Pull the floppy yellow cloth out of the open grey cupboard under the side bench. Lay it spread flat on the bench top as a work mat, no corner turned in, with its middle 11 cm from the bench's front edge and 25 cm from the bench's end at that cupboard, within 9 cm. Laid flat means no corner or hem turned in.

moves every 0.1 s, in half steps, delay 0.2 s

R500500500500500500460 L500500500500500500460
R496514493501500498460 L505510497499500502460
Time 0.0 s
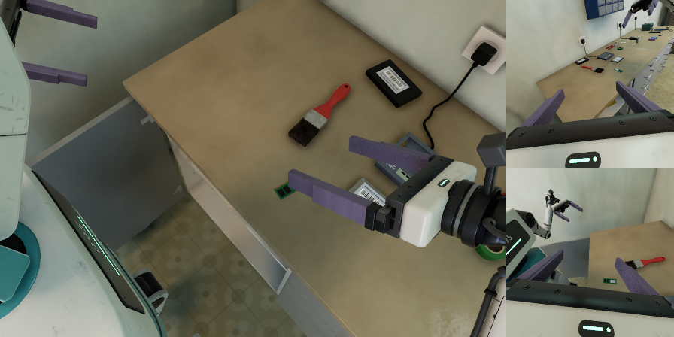C562 R528608321433546558574533559128e551620224 L427624387593537505503506400128e346659341

R490534483503500497460 L514524496499502504460
R484558470506500495460 L524538490498502508460
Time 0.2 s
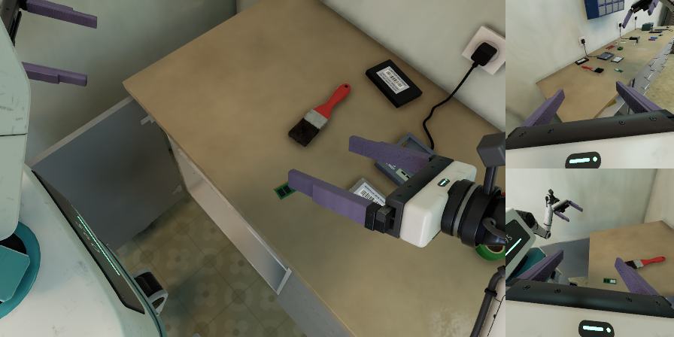C562 R527610320433547558574533559118e551621223 L427625387593537505503506400122e346659340

R478578462509500492460 L532550489497502512460
R475588457509500490460 L535558487497504512460
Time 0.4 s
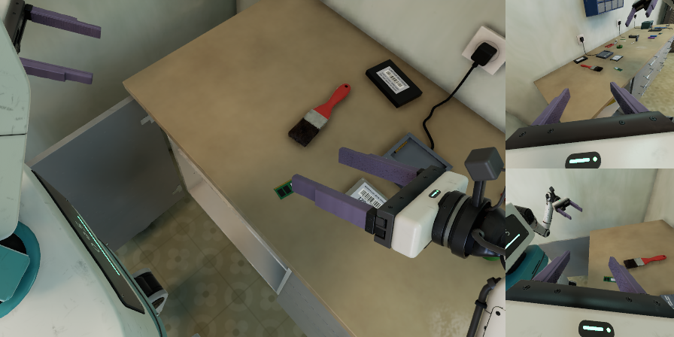C562 R525618316434547559575529560086e550624217 L431631386591541504502505400071e346659339

R475590455507500490461 L535562487496504513475
R473590457507502492500 L534562485497502512500
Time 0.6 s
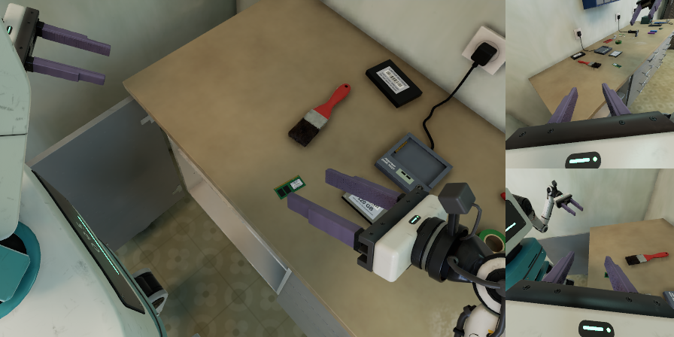C562 R523625313436547561576525560054e546628208 L434636385590544502500504400042e346660338

R472590459507506492500 L530564482499502512500
R469590462507510492500 L526566476499502510500
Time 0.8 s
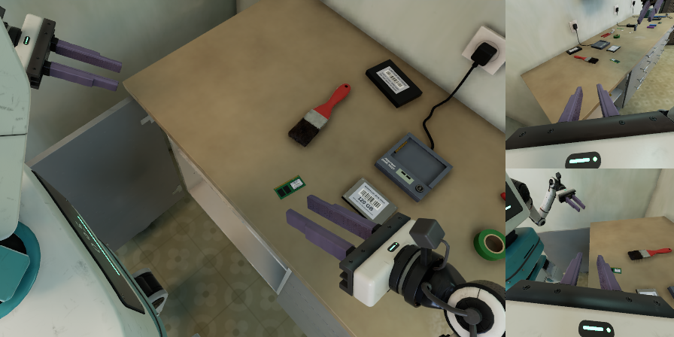C562 R520635308438547563577521560036e542630198 L438643383588548501499503400036e346660337

R466590465508514494500 L523568471498502508500
R463590469508520494500 L518570468496500505500
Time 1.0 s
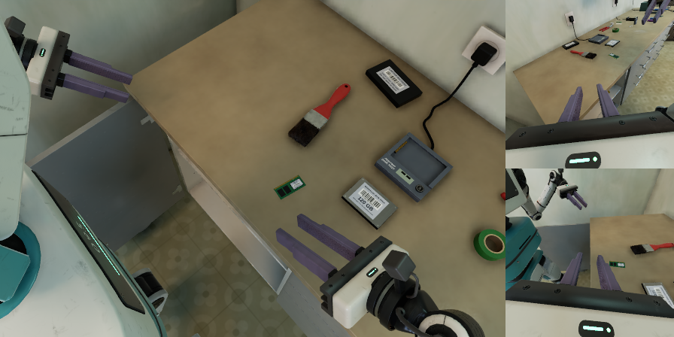C562 R517645304442548566580516558036e537629188 L441650380586552500498502400036e346661334

R460588472508526494500 L513572462498500506500
R459582478507530496500 L508572459499500504500
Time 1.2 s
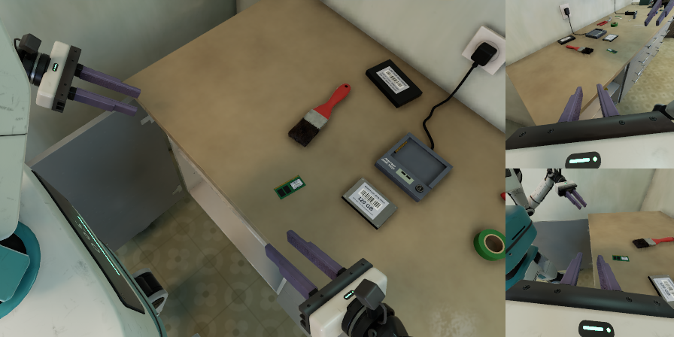C562 R513655300449547572584512552036e532623178 L443658377585553499498501400036e346663328

R461578483507534496500 L503570455498498501500
R472562488504530495500 L500554463
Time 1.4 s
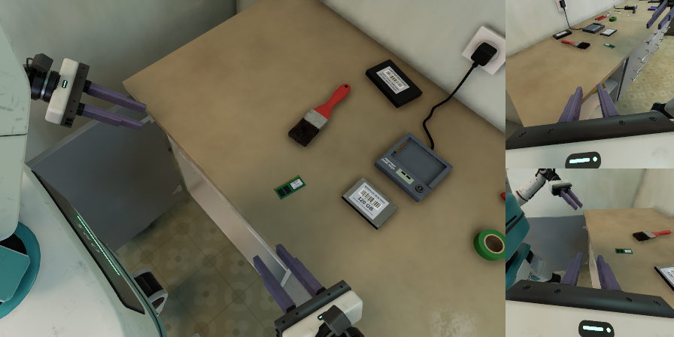C562 R508664298458545579590509543036e529614173 L444666372584554499498501400036e347664320

R484538491501520496500 L500534477
R492524498501512498500 L501522488
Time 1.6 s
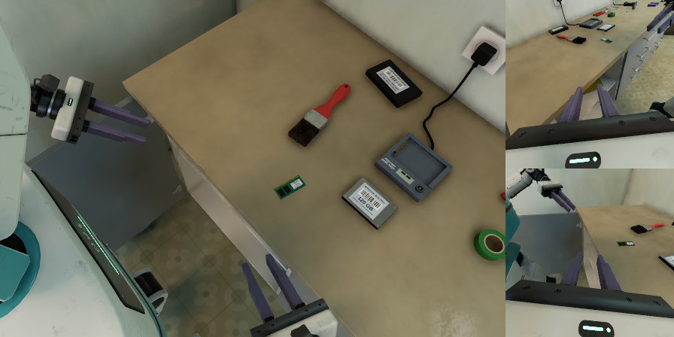C562 R504671296468544584594507532036e529610172 L444672368584554499499500400036e348664312

R492522498500510500500 L501520490
R492520498500510500500 L499520487
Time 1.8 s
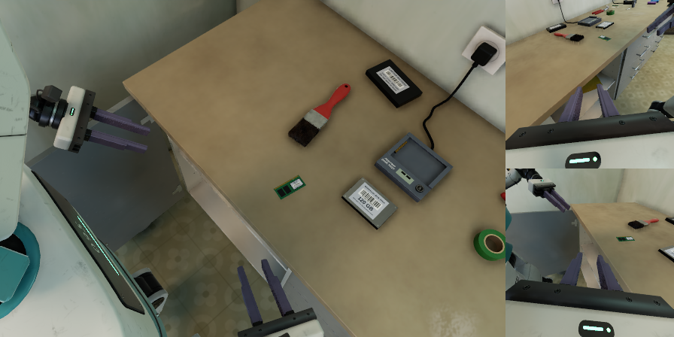C562 R503674296473544586596506527036e529611171 L444675366584554499499500400036e348664309

R490518499502510501500e503508505 L501520488e501496488
R489516501502510499500e508506509 L501518488e504500478
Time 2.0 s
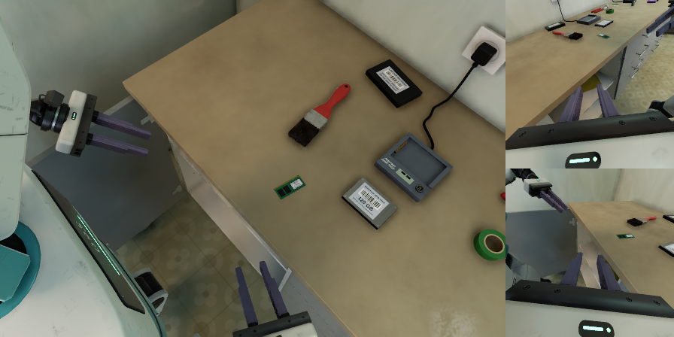C562 R502676296476544587597506524036e528612171 L444677365584554499499500400036e348664306

R488528505501514498500e511520513 L504530485498498499500e510498465
R481552509499522496500e508554521 L511550476499496498500
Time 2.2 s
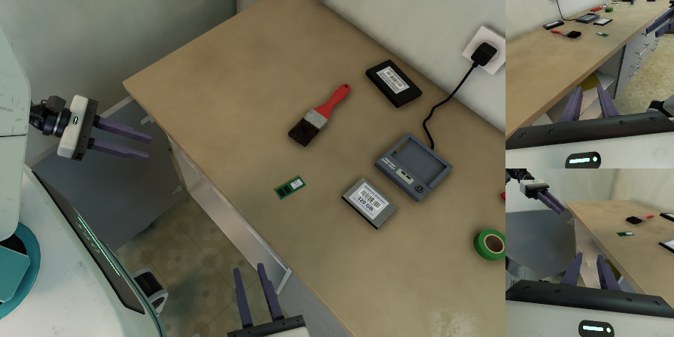C562 R501678296480542588598505520036e529613172 L444679364584554499499500400036e349664304

R475574514497528495500 L520568473
R480584527495528496500 L534580476500496500500
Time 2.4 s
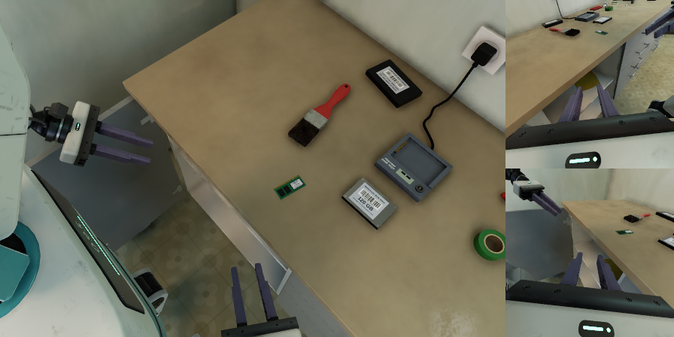C562 R499685298490543590600503509036e530619174 L446686361585553500501499400036e350664299

R487588544490526497500 L546586484499494502500
R494584557488522499500 L556582493500494500500
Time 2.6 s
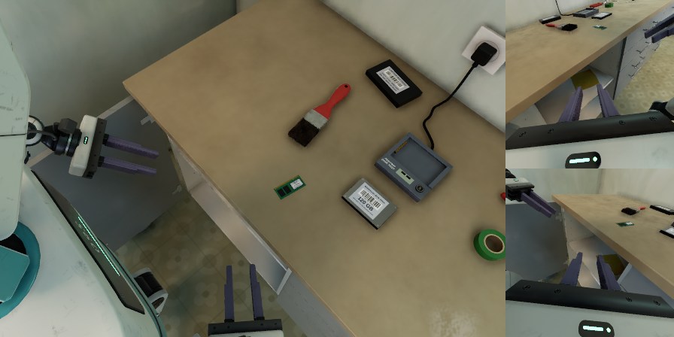C562 R497694302500544590600502499036e529631178 L450695358585553501502499400036e354664294

R499574560488516499500 L556574500500494500500
R503556549490512499500 L545558503501494502500e543522494
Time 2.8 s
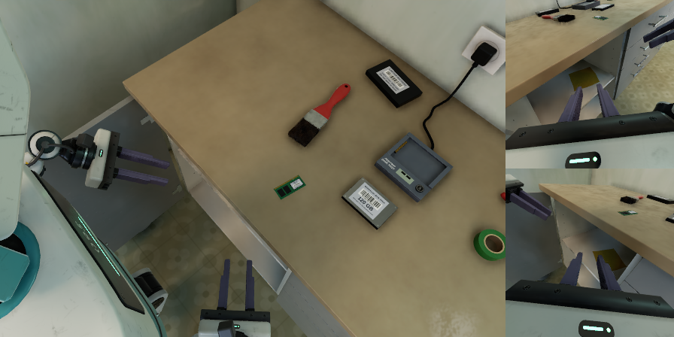C562 R496701307506547588600502492036e527644185 L455702358585553503504499400036e358667292

R501536532492508500500 L530538503e533514495
R500516515 L515518500
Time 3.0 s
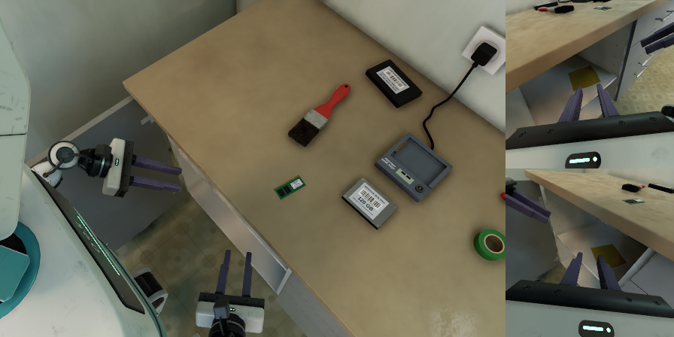C562 R497708312510550586599501488036e525652192 L460709358584554505506500400036e363669291

R501504504
hold
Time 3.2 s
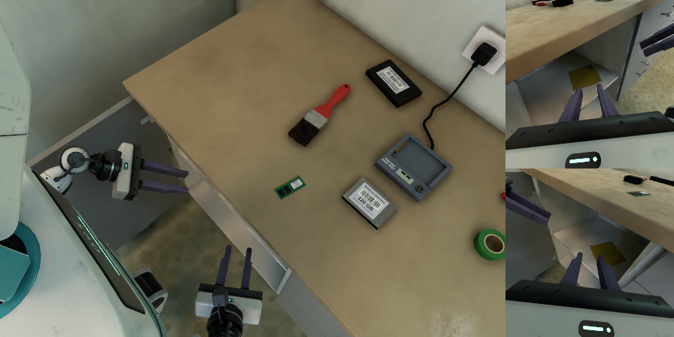C562 R497710314512552585599500486036e525654195 L462711358584554505506500400036e365670291

R500500500
hold
R500508500e499510502 L500508500e501510498
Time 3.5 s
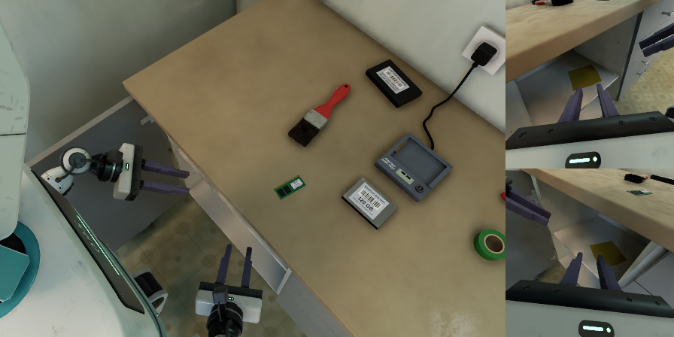C562 R497710314511552585599500486036e525654195 L462711358584554505506500400036e365670291

R500522500e502524501 L500522500e501524498
R500536500e500536500 L500536500e500536500
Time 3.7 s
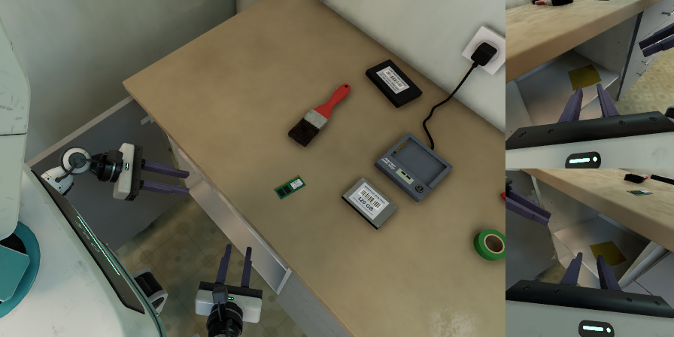C562 R497711314511552585599500486036e525654195 L462713358584554505506500400036e365670291

R500546500e498542501 L500546500e500540500
R500552500e496546501 L500552500e500540500
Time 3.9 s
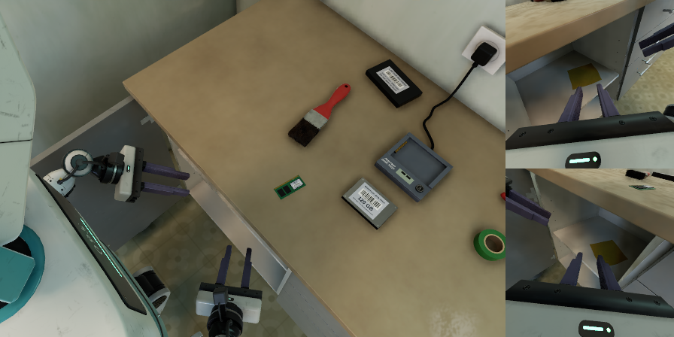C562 R497714314511552585599500486036e525658195 L462716358584554505506500400036e366674291

R500546500e498544501 L500546500e500540500
R500540500e500540500 L500540500e500540500
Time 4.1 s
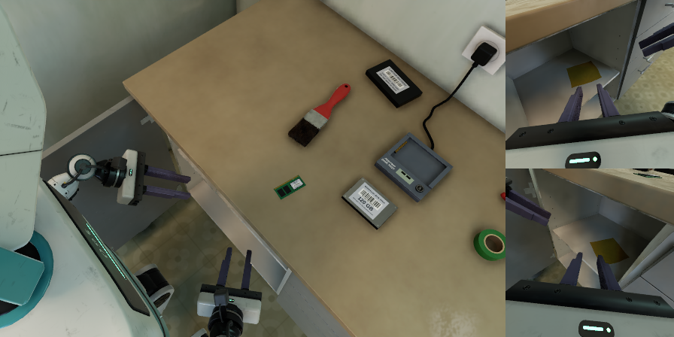C562 R497720314511552585599500486036e524663195 L462722358584554505506500400036e366679291

R500538500e502540501 L500538500e500540500
R500540500e500542500 L500540500e500540500
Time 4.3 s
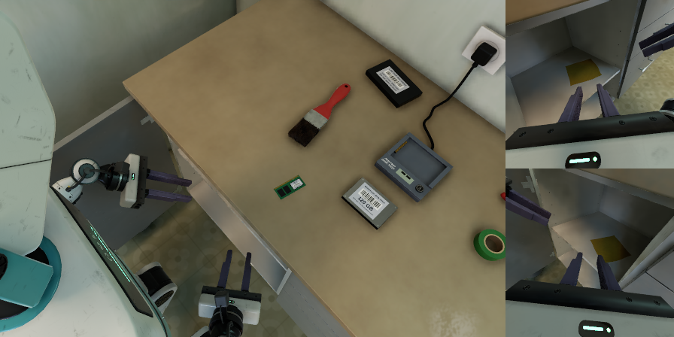C562 R497725315511552585599501486036e524668195 L462726358584554505506500400036e366683291

R500538500e500540500 L500538500e498540499
R500538500e500540500 L500538500e498540499
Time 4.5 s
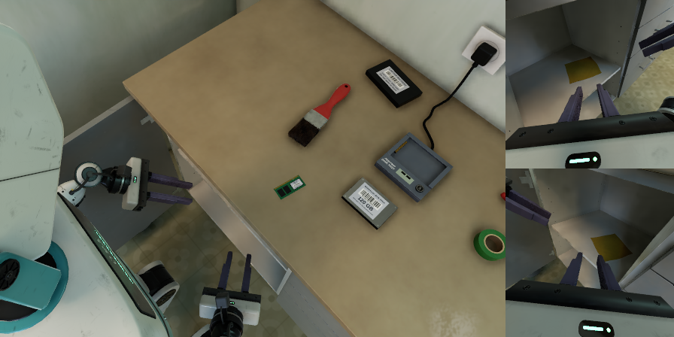C562 R497729315511552585599500486036e524672195 L462731358584554505506500400036e366688291

R500540500e502540501 L500540500e500540500
R500540500e500540500 L500540500e500540500
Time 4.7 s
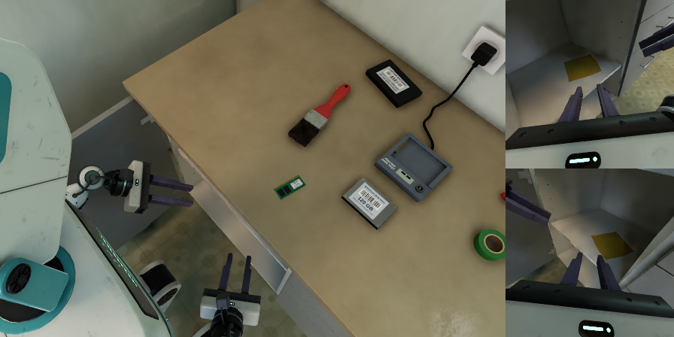C562 R497735315511552585599501486036e524676195 L462736358584554505506500400036e365692291

R500534500e502538501 L500534500e500540500
R498522499e504530499 L500522500e499534498
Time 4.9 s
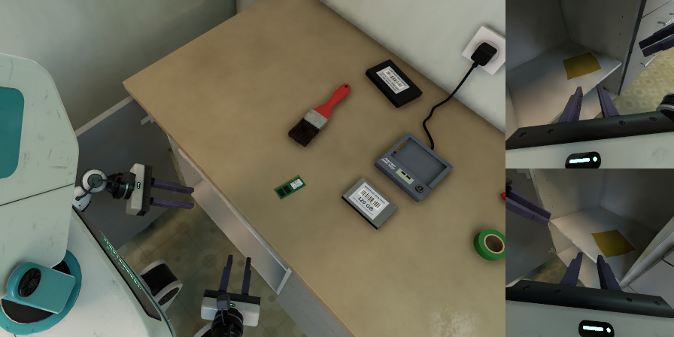C562 R497738315511552585599500486036e524681195 L462740358584554505506500400036e365697291

R501508498
hold
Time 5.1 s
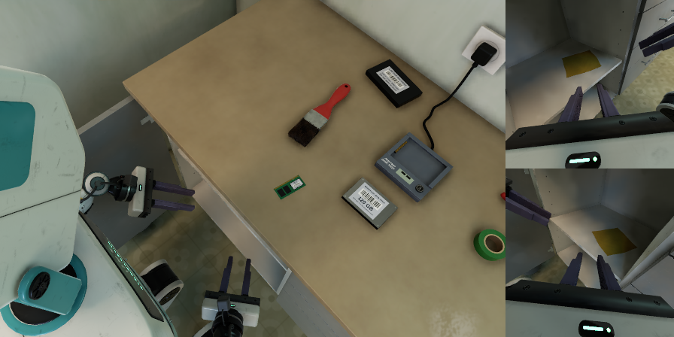C562 R497741315511552585599501486036e525684195 L462742358584554505506500400036e365701291

hold
hold
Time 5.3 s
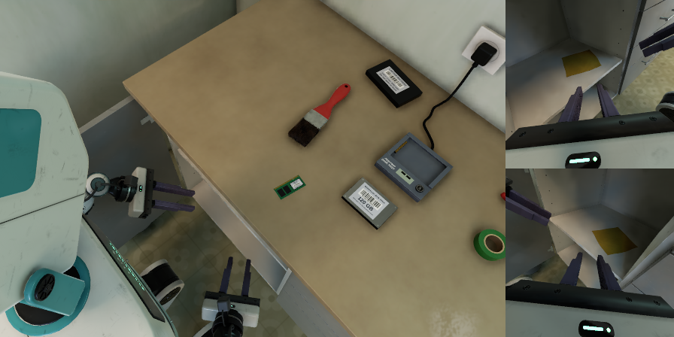C562 R497741314511552585599500486036e525684195 L462742358584554505506500400036e365701291

hold
R499504510500502500500 L521508512500502500500
R500510523498504499500 L544518527499506502500
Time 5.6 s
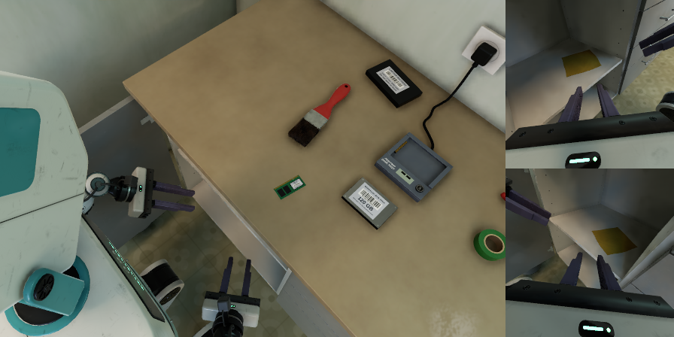C562 R497741314511552585599501486036e525684195 L462742358584554505506500400036e365701291

R503514532496506499500 L564528539499510502500
R502516536496506501500 L576532547501514502500
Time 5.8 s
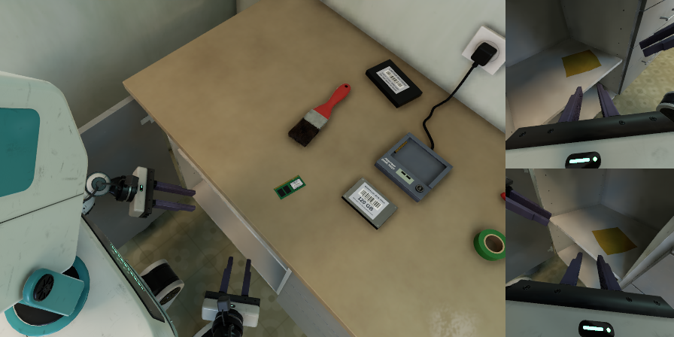C562 R497741316512552584599500485036e525687197 L465743359584554504505500400036e369704296

R503518538498504501500 L582534549501514504500e568534588
R503518540498504499500 L584534549501514504500e575526586
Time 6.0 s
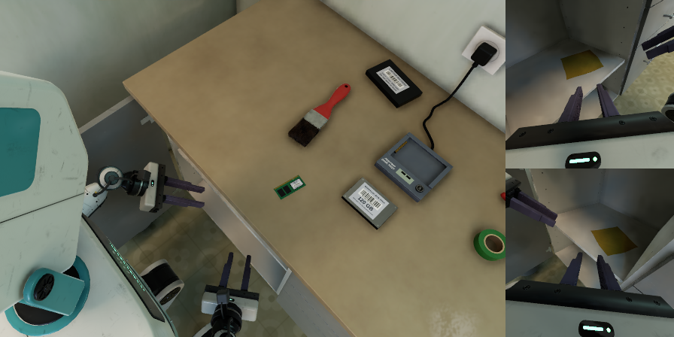C562 R497743321515554583598500483036e524689201 L475748365584555499499500400036e374708306

R503516540498506499500 L584534549501514504500e575514586
R501516540496506501500 L582534549501512504500e577504587
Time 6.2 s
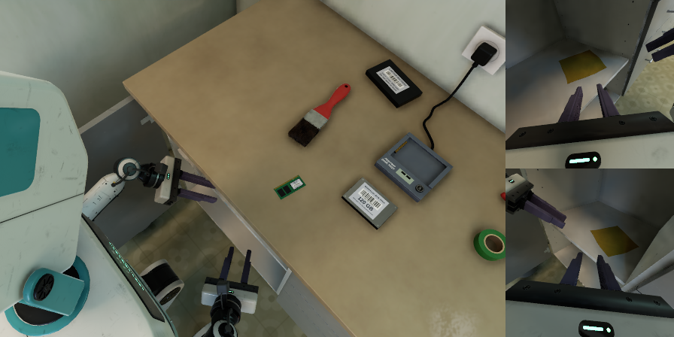C562 R497745324515554583598500482036e523692206 L482751369583556496495500400036e383711315

R503518538496506501500 L582532549500512506500e580496584
R503516538498506501500 L582532547500512506500e584488583
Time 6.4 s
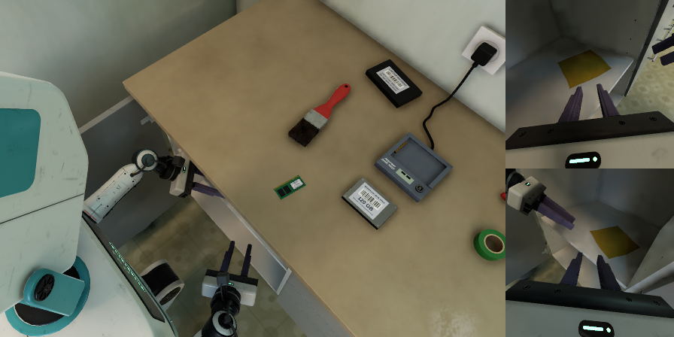C562 R498747328517555582598500479036e522694211 L492754375582557491489500401036e391712325

R503514532498504499500 L573532542503512505500e579480573
R500512527498504499500 L561530534503510505500e570474560
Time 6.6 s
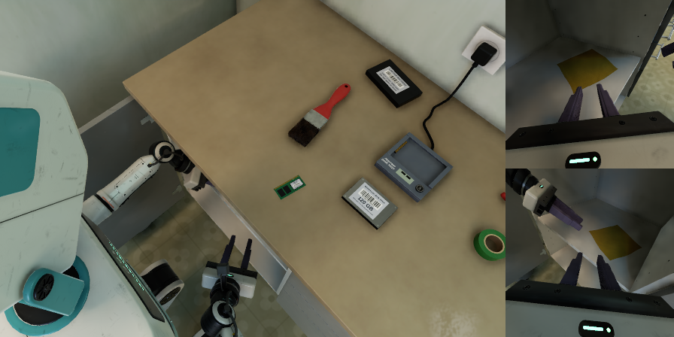C562 R498749334519556580597500477036e521696215 L503759381579559486483499401036e401711334

R501508519 L545528524501506502500
R501504513 L533526514501504502500
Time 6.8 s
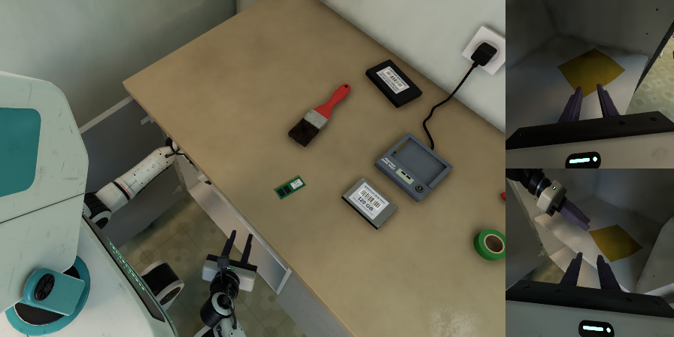C562 R498750336520557580597500476036e520698218 L509761384578560484480500402036e409708341

R500502506 L523530507
L516532501
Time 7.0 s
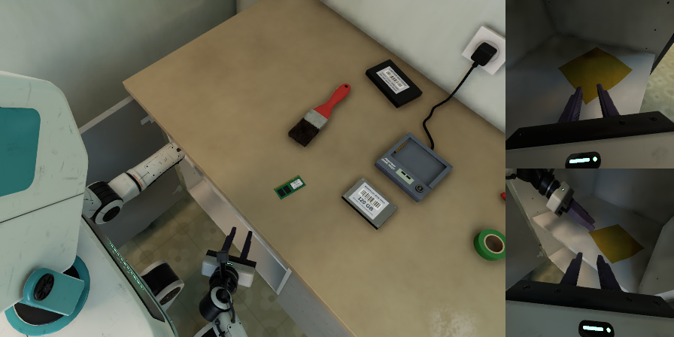C562 R498751338521557579597500475036e519698220 L513764386577561482477500403036e413705345

L513534498
R500500500 L511528497
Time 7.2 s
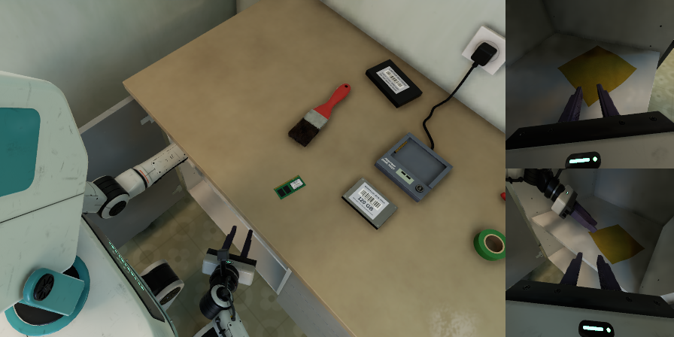C562 R498751339521557579597500475036e519698220 L516768387577561482477500403036e416704346

R500502500498502499500 L507516498
hold
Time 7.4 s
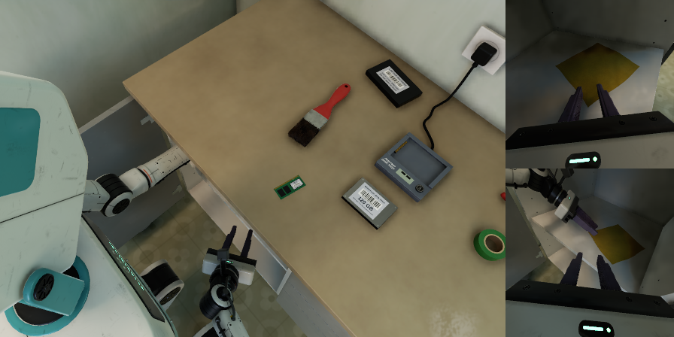C562 R498751339521557579597500475036e519698220 L517771386577561482477500403036e418703347

R500500500500500500500
hold
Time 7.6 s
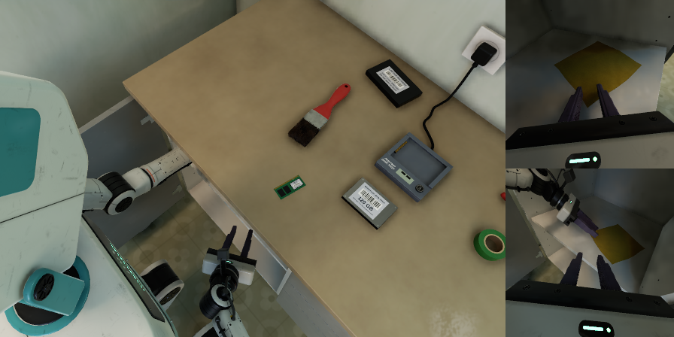C562 R498751339522557579597499474036e519699221 L518772386577561482477500403036e419703347

hold
L498504499500500500492
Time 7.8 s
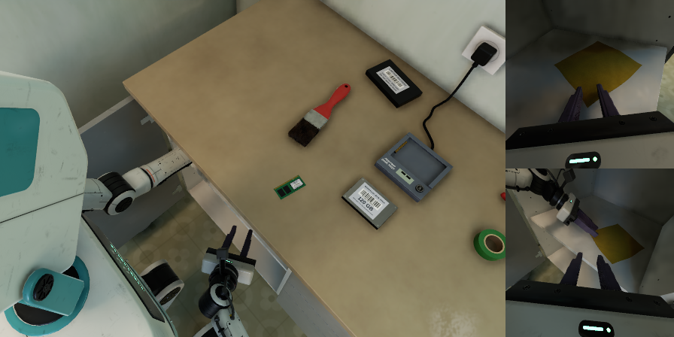C562 R498751339521557579597500474036e519698220 L518772386577561482477500403036e419703347

hold
hold
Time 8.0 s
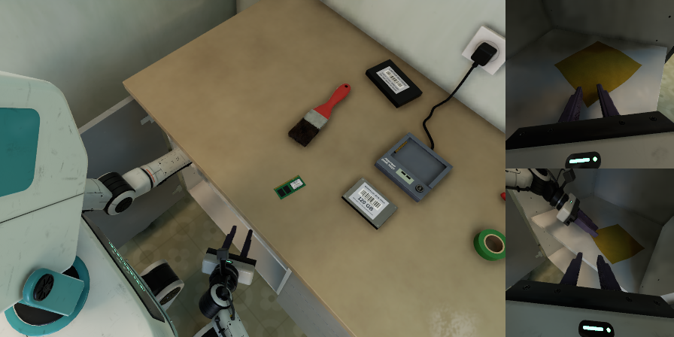C562 R498751339521557579597500474036e519698220 L518772386577561482477500403036e419703347

hold
L500504500499500502492
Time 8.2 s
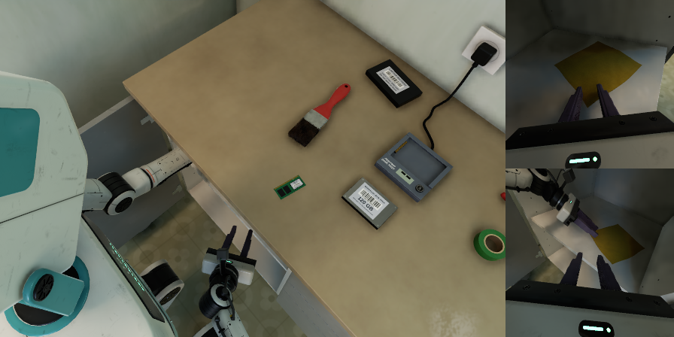C562 R498751339521557579597500474036e519698220 L518772386577561482477500403028e419703347

hold
L498504499499500502492
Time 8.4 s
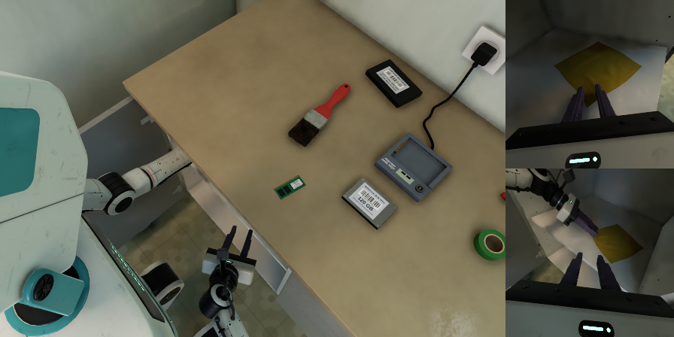C562 R498751339521557579597499474036e519698220 L518772386577561482477500403020e419703347

hold
L498504499500500500495
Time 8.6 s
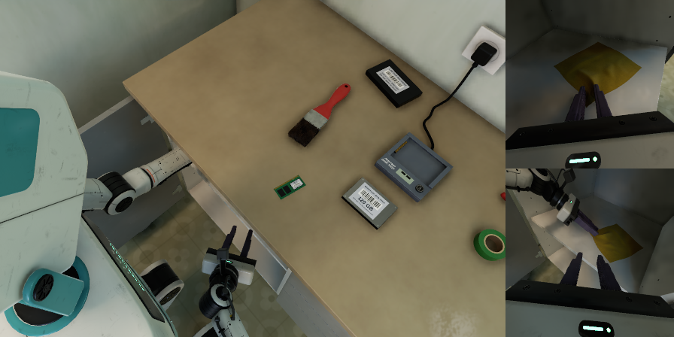C562 R498751339521557579597499474036e519698220 L518772387577561482477500403012e419703347

hold
L498504499499500502497
